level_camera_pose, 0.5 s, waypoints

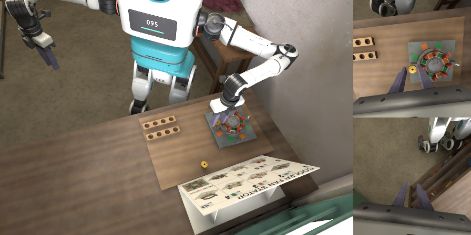R -493 708 678, 0 100 0, 84 0 -54, 32. L 244 799 471, 0 100 1, 92 0 38, 38. Base. Camera 900, 6 85 52, 100 -8 0
R377677420500600500584500446032 L561700368500600501592500538038 B500500500

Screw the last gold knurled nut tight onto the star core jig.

L560693364500600501583500555044
